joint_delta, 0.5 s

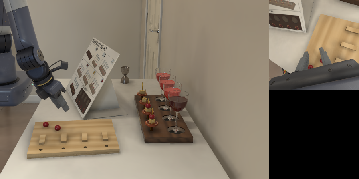R joints 54 40 113 49 41 42, 341 -202 916, 38 33 -87, 67 -75 1, 35. Torso joints 570. Base. Camera 500 -1331 1348, 9 95 -31, 100 -8 3

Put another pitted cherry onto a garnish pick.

R608545527465493371500 B500500500
